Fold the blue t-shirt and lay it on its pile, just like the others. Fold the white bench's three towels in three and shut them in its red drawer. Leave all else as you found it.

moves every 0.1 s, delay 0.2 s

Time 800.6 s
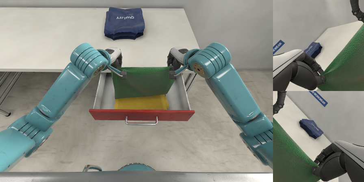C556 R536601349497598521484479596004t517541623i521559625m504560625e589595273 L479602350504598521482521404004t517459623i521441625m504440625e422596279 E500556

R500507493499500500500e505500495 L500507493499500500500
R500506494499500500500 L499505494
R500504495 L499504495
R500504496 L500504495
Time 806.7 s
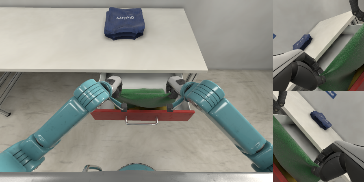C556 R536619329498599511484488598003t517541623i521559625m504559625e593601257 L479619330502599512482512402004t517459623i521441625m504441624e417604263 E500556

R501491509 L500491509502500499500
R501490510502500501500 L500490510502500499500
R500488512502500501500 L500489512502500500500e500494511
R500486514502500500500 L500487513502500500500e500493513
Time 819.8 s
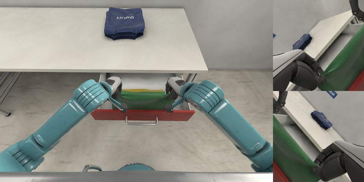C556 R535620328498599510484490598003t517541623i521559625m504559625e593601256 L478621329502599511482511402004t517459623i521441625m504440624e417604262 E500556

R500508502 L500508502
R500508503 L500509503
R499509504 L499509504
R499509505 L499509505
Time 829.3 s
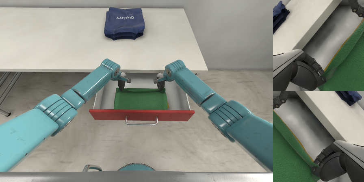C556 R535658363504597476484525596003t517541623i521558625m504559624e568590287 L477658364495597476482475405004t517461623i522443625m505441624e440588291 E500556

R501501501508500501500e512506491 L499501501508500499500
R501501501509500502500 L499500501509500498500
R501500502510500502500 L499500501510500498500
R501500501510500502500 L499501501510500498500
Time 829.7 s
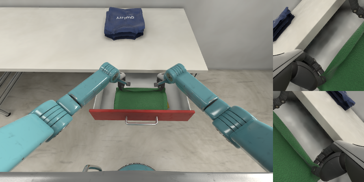C556 R535658363503599486484515598003t517541623i521559625m504559624e571593284 L477658364497599486482486403004t517461623i522442625m505441624e436591288 E500556

R501500501510500502500 L499501501510500498500
R501501502510500502500 L499501502510500498500
R501501502510501501500 L499501502510500498500
R501501502510501501500 L499502502510500499500
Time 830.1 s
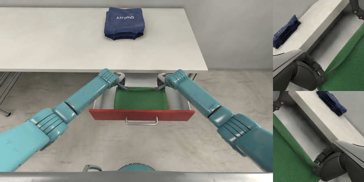C556 R535658365499600501483498599003t517541622i521559625m504559624e575597278 L477658366500600502481502402004t517460623i522442625m504441624e432596282 E500556

R501502502509500501500 L499502502509500499500
R501501502508500501500 L499501502508500499500
R501501502506500501500 L499501502507500499500
R500501501505500501500 L499501501506500499500
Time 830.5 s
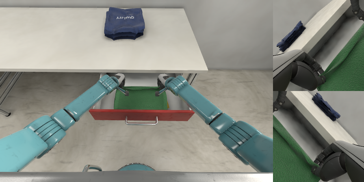C556 R535659366498599513484487598002t517541622i521559625m504559624e576599275 L477658367502599513482513403004t517460623i522442625m504441624e431598279 E500556

R501501501505500501500 L499501501505500499500
R500501501505500501500 L499501501504500499500
R500501501503500501500 L499501501503500499500
R501501501502500501500 L499501501503500499500
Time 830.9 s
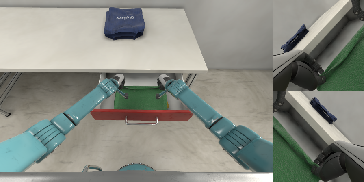C556 R535659367497598521484479596002t518542622i521559625m504559624e576600272 L477659368504598521482521404004t517460623i522442625m504441625e431600276 E500556

R501500501502500500500
hold
Rt499509497
hold
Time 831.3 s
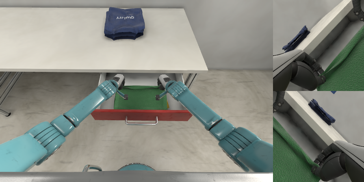C556 R535659367496597524484476596002t518542622i521559625m504559625e575601271 L477659368505597524482524405004t517459623i522442625m504441625e431600275 E500556

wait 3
Lt499491497i499509497m500504499
hold
Rt499505498i500494498m500498499 L500499501t499495498i499506497m500503499
Rt498496501i500499500m500501500 Lt498503501i499501499m500499500
R501499501t498489502i500504501m500504501 Lt498510501i499495500m500496500
Rt497488502i500505500m500504501 Lt498511501i499495500m500495500
Rt498490501m500504500 L499499500t498510501i500495500
R499500500t499496500m500502500 L500499500t499504500i500498500
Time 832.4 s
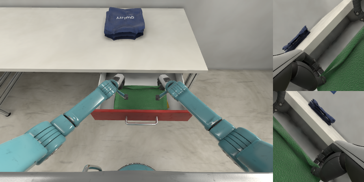C556 R535659368496597524484476596008t517537623i521560625m504561625e575601271 L477659368505597524482524405008t516463624i521440625m504440625e431600275 E500556

Lt500500501
Rt500498500i500502500m500502500 Lt500502500i500497500m500497500
Ri500502500m500503500
R500500501m500502500 L501500501t500502500i500498500m500498500
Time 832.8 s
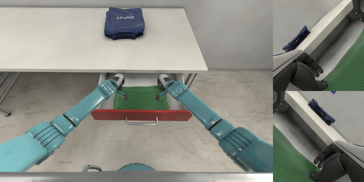C556 R535659368496597524484476596020t515529624i521564625m504564625e575601271 L476659369504597524482524405021t515471624i521436625m504436625e430600275 E500556

hold
Rt500497500i500503500m500502500 Lt500503500i500498500m500498500
hold
R499499500m500502500
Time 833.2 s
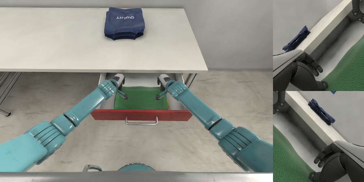C556 R535659368496597524484476596024t515527624i521566625m504567625e575601271 L477659369505597524482524405025t515473624i521433625m504433625e431600275 E500556

Lm500499500
Rt500498500i500502500m500502500 Lt500501500i500498500m500498500
hold
Rt500498500i500502500m500502500 L499499501t500502500i500498500m500498500
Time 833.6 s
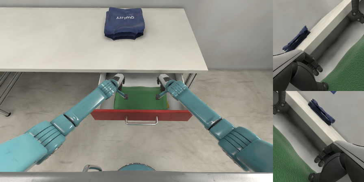C556 R535658368496597524484476596031t515524624i521570625m504570625e575601271 L477659369505597524482524405031t515476624i521430625m504430625e431600275 E500556

R501500501
Rm500501500 Li500499500
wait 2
R500495499 L501496499
R500491498 L501491498
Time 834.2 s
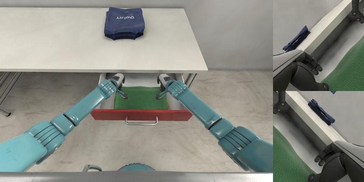C556 R535658368496597524484476596034t515523624i521571625m504571625e575601272 L476658369505597524482524405034t515477624i521429625m504429625e431600275 E500556

R500488497 L500488497
R500488497 L500488497
R500488498500498500500 L499489498500502500500
R501489498501495501500 L498489498501505500500
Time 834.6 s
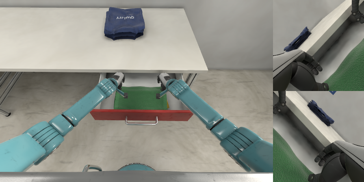C556 R535655367496597524484476596034t515523624i521571625m504571625e577601271 L476655368505597524482524405034t514477624i521429625m504429625e428600275 E500556

R503489497502493501500 L496489497502507500500
R507489495502492500500 L494488495502508499500
R509488494502490500500 L491488494502510499500e472491501
R511488494502489501500 L488488494502511499500
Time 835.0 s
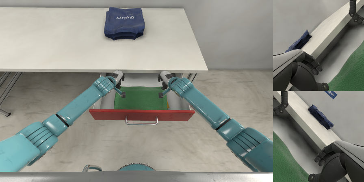C556 R536650366494597525479474594034t515523624i521571625m504571625e582600270 L476650367506597525476526406034t514477624i521429625m504429625e424600274 E500556

R514490495502488501500 L485490495502512499500
R516492495502487502500 L485492495502513499500
R515495496503486502500 L485495496503514498500
R514498496503486503500 L486498497503514497500
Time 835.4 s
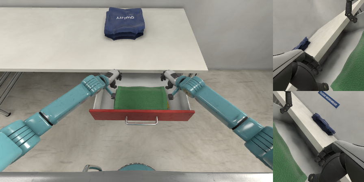C556 R541645364489596527462471588034t515523624i521571625m504571625e596592270 L470645365512596527460529413034t515477624i521429625m504429625e409593275 E500556

R511500497503488503500 L488500498503511497500
R509500498502492503500 L491500499502508497500
R502500497501492503500e512468520 L494500498501507497500
R504500498501493503500 L493499499501507498500
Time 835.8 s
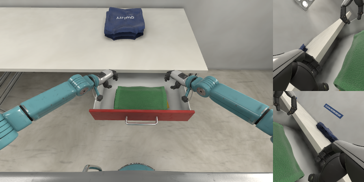C556 R545644363481594529449466579034t515523624i521571625m504571625e604584273 L466644364519594528448534422034t515477624i521429625m504429625e401587277 E500556

R506501499501494502500 L495500499501507498500
R507502498501495502500e496459530 L495500499501506498500
R511500498501495501500e493466524 L493500499502505498500
R512500498501495501500e494478516 L492501498502505498500
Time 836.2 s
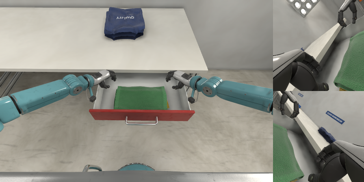C556 R547644362474592529442461572034t515523624i521571625m504571625e607565286 L463644363526592528440538430034t515477624i521429625m504429625e396574284 E500556

R509500498501494501500 L492500498501506498500
R509502497502491502500 L490501498501509498500
R512501498503489503500e494499505 L488500499502511498500
R511501498503488503500e494504503 L487501498503512497500
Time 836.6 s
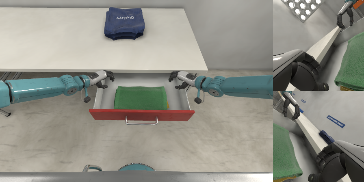C556 R551644362470591529439458567034t515523624i521571625m504571625e605558291 L460644363530591529437542435034t515477624i521429625m504429625e396566290 E500556

R511501498502489503500e494508501 L489501498503511497500
R510501499502490502500e494509501 L490501499502510497500
R509501499502491502500e493510501 L491500499502509498500e506506501
R508501499502492502500e493510501 L492501499502508498500e504509499
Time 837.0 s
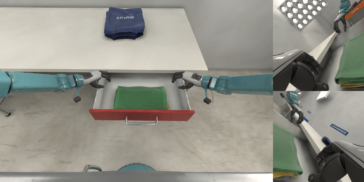C556 R556644361462588528431453554034t515523624i521571625m504571625e603559292 L455644362539588527429547447034t515477624i521429625m504429625e400561295 E500556

R507500500502494502500e493510500 L493501500502506498500e505509499
R505501500502495502500e493511500 L495501500501505499500e506508500
R505500500501495501500e493510500 L495500500501505499500e505507499
R504500500501495501500 L496501499501505499500e505508499
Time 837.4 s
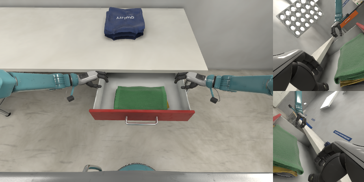C556 R559644360456586525426449544034t515523624i521571625m504571625e600564293 L452644362545586525425551457034t515477624i521429625m504429625e402564295 E500556

R504500500501497501500 L496500500501504499500
L498500500
R501500500500499500500
hold
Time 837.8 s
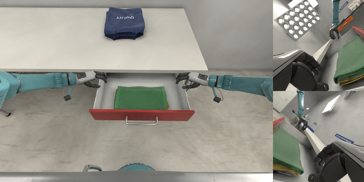C556 R561644360453585524424447539034t515523624i521571625m504571625e597568293 L450644362547585523423553464034t515477624i521429625m504429625e405567295 E500556

hold
R500499498500502501500 L499499498500499499500
R499497497t501499500i500501500m500501500 L500498497t501500500
R499496496501503500500e515494493 L500497496501498499500i500501500
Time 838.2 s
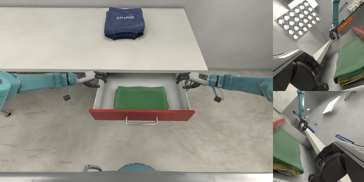C556 R561644360453585524424447538034t515523624i521571625m504571625e597567292 L450644362548585523423553464034t515477624i521429625m504429625e404567295 E500556

R499496496501503500500t500498500i500501500m500502500 L500497495501498499500t500499500m500501500
R500496495500503500500m500501500 L500497494501498499500t500496500i500502500
R500495495500503501500t500498500i500501500m500501500 L500497494501498499500t500499500i500501500
R499495494501504501500m500501500 L500496493501497498500t500497500i500502500m500501500
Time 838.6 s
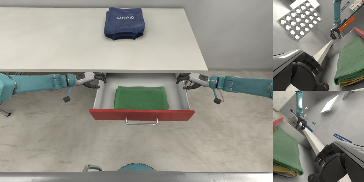C556 R561643359453584526426446541036t515522624i521572625m504572625e602566290 L450643360548584525425554462033t515477624i521429625m504429625e401565294 E500556

R499495493501505501500t500498500i500502500m500502500 L501495492501497498500t500501500i500499500m499500500
R499494491500505501500 L501496491501497498500t500496500i500502500m500501500
R499494490500505501500t500498500i500502500m500502500 L501496491501497498500t500499500i500501500m500502500
R498493490501505501500 L501496489501497498500t500497500i500502500m500501500
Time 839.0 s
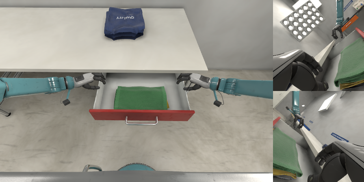C556 R560641357454584529429445544039t515520624i522573625m504574625e608563287 L450641357549583528428556460029t515475624i521431625m504430625e396564291 E500556

R498493488501506501500t500498500i500502500m500502500 L501494488502496497500t500501500m500502500
R499493486501507501500t500498500 L501494486502496497500t500498500i500501500m500501500
R499493485501507501500t500497500i500503500m500502500 L502494485502495497500t500494498i500504499m500502499
R498493484501508501500m500502500 L502495485502495497500t500499500i500501500m501500500
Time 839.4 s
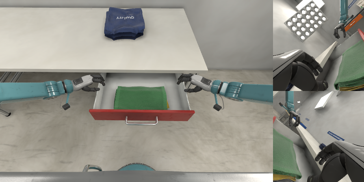C556 R560637352456583534434444551043t515518624i522576625m504576625e616560278 L451639352550580533432560458026t515473624i521432625m504432625e388563284 E500556

R497493483501509502500t500498500m500502500 L502496484502495497500t500496499i500503500m500502500
R498494481501509502500t500498500i500502500m500502500 L503497482502495496500t500502501i500500501m500501501
R498495480501509502500t500498500i500502500m500502500 L504497481502494496500t500500501m499500500
R498496478502509501500t500495500i499505500m500505500e510505475 L506498480503494496500t500495499i500503499m500502499
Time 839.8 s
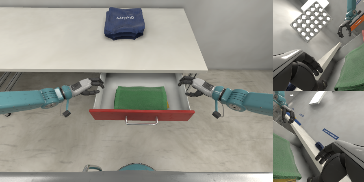C556 R559634345459582541442442558048t515515624i522578625m504579626e623562268 L452637346551577539438564455021t515469624i521435625m504433625e383565276 E500556

R497496476503509501500t501498500i499502500m500502500 L508498479504493496500t500497500i500504500m500505500
R497496474503509502500t501493500i500507500m500506500 L510499477504493496500i500503499m500501500
R497497473503509502500t500498500i500502500m500502500 L511499476504493496500t500501501i500500501m500500501
R498497473503509502500t500493500i500507500m500507500 L513499476504493496500i500501500m500501500
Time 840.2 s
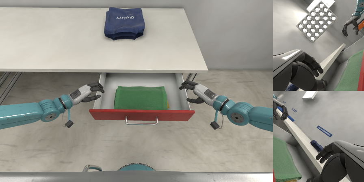C556 R558633337463580547450440563055t515512624i521582625m504582625e626563259 L454635338551573546445569452016t515467624i521437625m504435625e380569269 E500556

R498498473503509501500t500498500i500501500m500502500 L514499477504493496500t500497499i500502500
R498499473503509501500t500493500i500506500m500506500 L514500478504493497500t500498500i500502500
R498499473502509501500t500498500i500502500m500502500 L513500480504493497500t500496500i500504500m500505500
R499500475502509502500t500493500i500507500m500507500 L511500482504493497500i500504500
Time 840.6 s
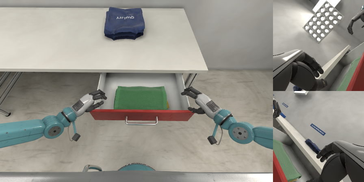C556 R558631325468577555461436566066t515507624i521587625m504588626e628563252 L459635329550567555455574451015t515468624i521439625m504437625e379575261 E500556

R499500478503508502500t500498500i500502500m500502500 L508501484503494497500t500497500i500504500m500505500
R499501480503507501500t500493500i500507500m500507500 L506502486503496497500t500498499i500502499m500501499
R500502481503507501500t500497500i500502500m500502500 L506503488503497498500t500493498i500504499m500502499
R502504483503507501500t500492500i500507500m500507500 L505504489502497499500t499500500i500501500m501500500
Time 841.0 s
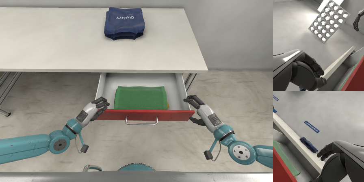C556 R557631315474574562471433568076t515501624i521593626m504593626e628565247 L464635321547562563463579451007t515464624i521443625m504442625e380580256 E500556

R502504485503506501500t500497500i500503500m501503500 L504505491502497499500t500497499i500503499m500502500
R502505487502506500500t500495500i500506500m501506500 L504506492502498498500t500502501i500500501m500501501
R502505488502505500500 L503506493502498498500t500499501i500503501m500504501
R502505489502505501500t500496499i500503499m500504499 L502506493502498499500t500499501m500504500
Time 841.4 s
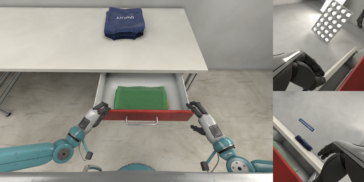C556 R558632308479571567479430568090t515494625i521599626m504598626e627568245 L466636317545558568467581452002t515461623i521445625m504443625e383584253 E500556

R502504490502504501500t500497499i500502499m500503499 L502505494502498499500t500497501i500504500m500505500
R502504491501504500500 L502505495t500499500i500503499m500501500
R502504492501503500500 L502505496501499499500t500494498i500506498m500502499
R502504493501503500500t500499500i500501500m500502501 L501504497501499499500t501489496i499508497m500504498
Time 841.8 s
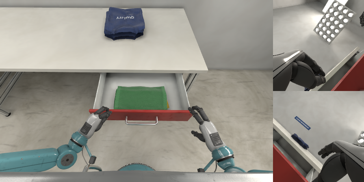C556 R559633303483569571484427567096t515491624i521603625m504603625e626572243 L467638314544555571470583453000t515460624i521448626m504447625e385587252 E500556

R502503494501503500500t501500500i500500501m500500501 L501504497501499500500
R502503495501503501500t501499500i500501500m500502500 L501504498501499500500t501497499i499503499m500501500
R502503495501502501500 L501503498501499499500i500503499
R501502497501501500500t500499500 Lt501498499i500503499
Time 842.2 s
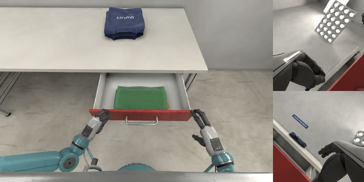C556 R560635300487568572487427567096t515489623i521605624m504605626e625574242 L467640313544554572472584454000t515458624i521449626m504450624e386589251 E500556

L500501499
hold
hold
hold
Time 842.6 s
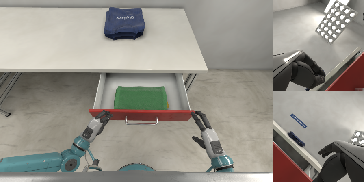C556 R561636299488567573489426566096t515488623i521605624m504606625e624575241 L468641312544553573473585455000t515459624i521449626m504450625e387590251 E500556

R499504500e500505497 L500504500e500507492
R499512500e500513492 L500512500e501517483
R500521500499500500500e500521489 L500521500499500500500e502526480
R501526500e499525488 L500526500e504530481
R500528500e498527489 L500528500e506530484
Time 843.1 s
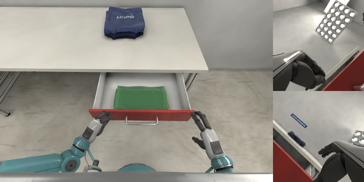C556 R560636298488567573489426566096t515488623i521605624m504606625e624577238 L468642311544553573473585455000t515459624i521449626m504450625e388593244 E500556

R500524500e498524493 L500524500e504527488
R500521500e499522495 L500521500e503525490
R500520500e499521495 L500521500e503524490
R500520500e499521494 L500520500e503523490
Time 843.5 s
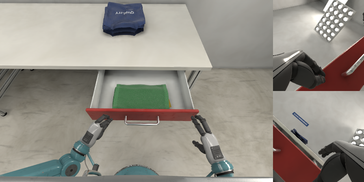C556 R561638294488567573489426567096t515488623i521605624m504606625e623577231 L468643308544553572473585454000t515459624i521449626m504450625e390594236 E500556

R500520500e499521493 L500519500e504523489
R500517500e499520492 L500517500e504523487
R500511500501500500500e500515492 L500511500e503519486
Re500507493 L500503500501500500500e503510488
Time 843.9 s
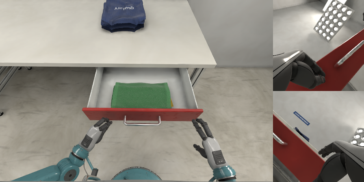C556 R561637290488567573489426567096t515488623i521605624m504606625e623578223 L468643303544553572473585454000t515459624i521449626m504450625e391596226 E500556

hold
hold
hold
hold
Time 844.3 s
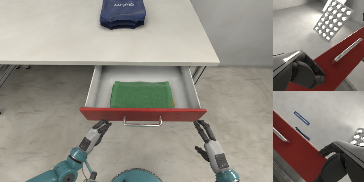C556 R561635288488567573489426566096t515488623i521605624m504606625e623576220 L468640302544553573473585455000t515459624i521449626m504450625e392595221 E500556

L500501504500499500500
L500502507
R500500500 L500502509
L500501509499500500500
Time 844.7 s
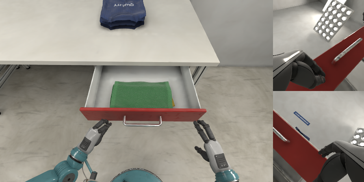C556 R561635289488567573489426566096t515488623i521605624m504606625e623576220 L468641302543553573473585455000t515459624i521449626m504450625e392595222 E500556

L500500508
L500500508
L500501509
L500500510
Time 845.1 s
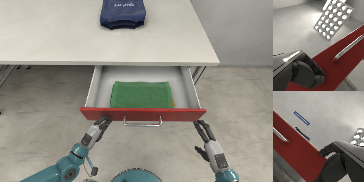C556 R561635288488567573489426566096t515488623i521605624m504606625e623576220 L468641306543553573473585454000t515459624i521449626m504450625e393596223 E500556

L499500513
L499501516
L499501517
L499501519
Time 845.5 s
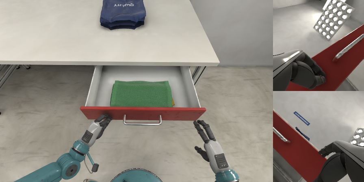C556 R561635289488567573489426566096t515488623i521605624m504606625e623576220 L468641309543553573473585454000t515459624i521449626m504453623e394597225 E500556

L500501520
L500501520
L499501519
L499500519
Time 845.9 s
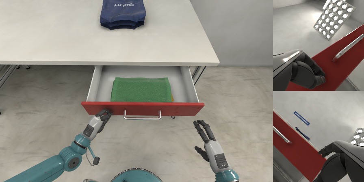C556 R561635289488567573489426566096t515488623i521605624m504606625e623576220 L468641315543553573473585454000t515459624i521449626m504452623e395598229 E500556

L499500520
L499501520
L500501520
L499501520
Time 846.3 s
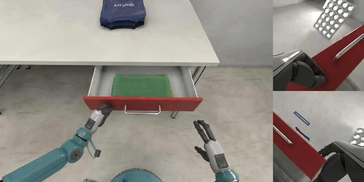C556 R561635289488567573489426566096t515488623i521605624m504606625e623576220 L468641322543553573473585454000t515459624i521449626m505453623e397599233 E500556

L499500519
L499501519
L499500520
L499501520
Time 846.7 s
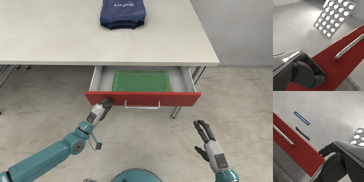C556 R561635289488567573489426566096t515488623i521605624m504606625e623576220 L468641329543553573473585454000t515459624i521449626m505453623e399600239 E500556

L499501520
L499501519
L499501519
L499500520
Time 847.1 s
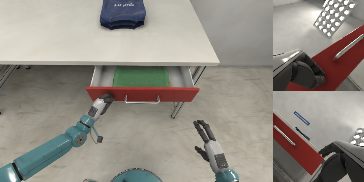C556 R561635289488567573489426566096t515488623i521605624m504606625e623576220 L468641335543553573473585454000t515459624i521449626m505452623e400601243 E500556

L499500520
L499500520
L499501519
L499501519
